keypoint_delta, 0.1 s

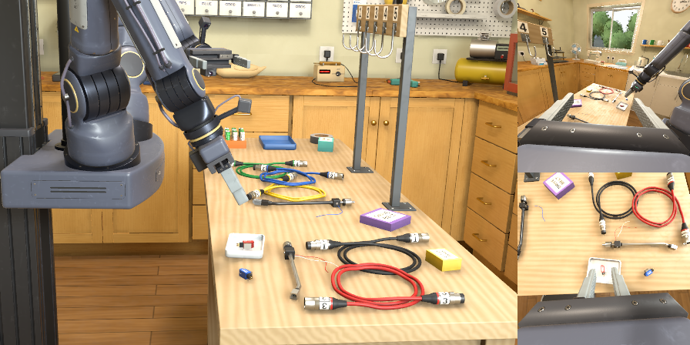R -25 334 1142, 48 87 7, 14 0 -99, 28. L -79 134 1604, 49 7 -87, -87 0 -50, 110. Base. Camera 1245, 1 25 97, 100 -3 0

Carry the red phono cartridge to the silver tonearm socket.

R515517503485506499486506499 L500500500500500501500500500
